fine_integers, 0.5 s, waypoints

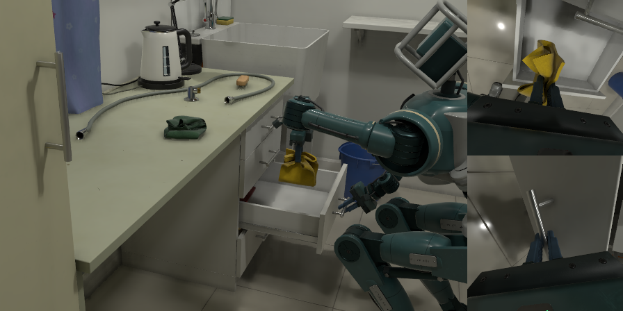R 395 -181 320, 71 24 -66, 63 21 75, 12. L 512 -14 553, 4 -11 -99, 32 -94 12, 9. Base. Camera -439 1595 1299, 57 -73 -37, -78 -62 3
39469,-18122,31989,14549,20294,9078,1171,51163,-1384,55268,29803,4996,295,945,0,0,0

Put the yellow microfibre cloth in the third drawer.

39344,-18162,31800,14555,20368,9043,46,56621,-14096,53326,28101,4583,834,661,-1,0,0
